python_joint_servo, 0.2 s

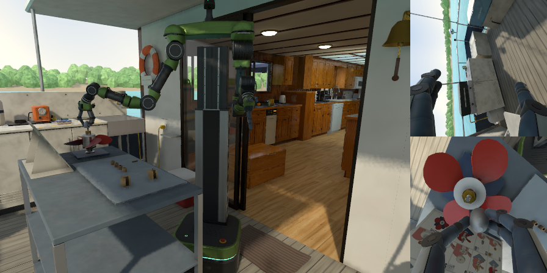R joints 64 23 88 -15 -75 -156, 310 -753 215, 2 1 -100, -3 100 1, 24, tips 0 -21 145, 12 19 146, -12 21 147. L joints 13 -14 140 0 -98 0, 495 312 332, 91 20 -37, -36 -8 -93, 126, tips 0 75 145, 12 -74 147, -12 -74 147. Torso joints 798. Base. Camera 1697 360 456, -96 -22 -20, -23 97 0
right.servo_j([1.123, 0.402, 1.541, -0.256, -1.303, -2.727])
right.gripper.move(0.024)
right.move_thumb(0.000, -0.021, 0.145)
right.move_index(0.012, 0.019, 0.146)
right.move_middle(-0.012, 0.021, 0.147)
left.servo_j([0.219, -0.250, 2.450, -0.001, -1.703, -0.002])
left.gripper.move(0.126)
left.move_thumb(0.000, 0.075, 0.145)
left.move_index(0.012, -0.074, 0.147)
left.move_middle(-0.012, -0.074, 0.147)
torso.move(0.798)
base.move(0.000, 0.000, 0.000)

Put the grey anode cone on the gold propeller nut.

right.servo_j([1.180, 0.424, 1.526, -0.259, -1.312, -2.737])
right.gripper.move(0.009)
right.move_thumb(0.000, -0.009, 0.141)
right.move_index(0.012, 0.011, 0.143)
right.move_middle(-0.012, 0.009, 0.143)
left.servo_j([0.220, -0.249, 2.449, 0.000, -1.703, -0.002])
